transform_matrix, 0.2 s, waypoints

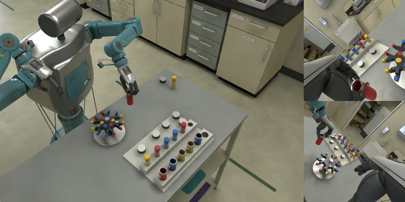R 299 -314 322, 0 0 -100, 100 -1 0, 96, tips 15 -12 123, 21 106 124, 4 106 125. L 527 -63 180, 0 0 -100, -94 34 0, 24, tips 15 -27 124, 21 -66 126, 4 -65 125. Base. Camera 1006 -844 1016, -29 65 -70, 91 42 1
right matrix: 0.010 1.000 0.001 0.299 1.000 -0.010 -0.003 -0.314 -0.003 0.002 -1.000 0.322; gripper: 0.096; thumb: 0.015 -0.012 0.123; index: 0.021 0.106 0.124; middle: 0.004 0.106 0.125
left matrix: -0.339 -0.941 0.004 0.527 -0.941 0.339 0.000 -0.063 -0.002 -0.004 -1.000 0.180; gripper: 0.024; thumb: 0.015 -0.027 0.124; index: 0.021 -0.066 0.126; middle: 0.004 -0.065 0.125
base: 0.000 0.000 0.000

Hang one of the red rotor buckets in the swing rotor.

right matrix: 0.010 1.000 0.002 0.299 1.000 -0.010 -0.003 -0.314 -0.003 0.002 -1.000 0.322
left matrix: -0.340 -0.940 0.002 0.496 -0.940 0.340 -0.001 -0.105 0.000 -0.002 -1.000 0.190; gripper: 0.009; thumb: 0.017 -0.040 0.120; index: 0.020 -0.057 0.123; middle: 0.004 -0.061 0.123
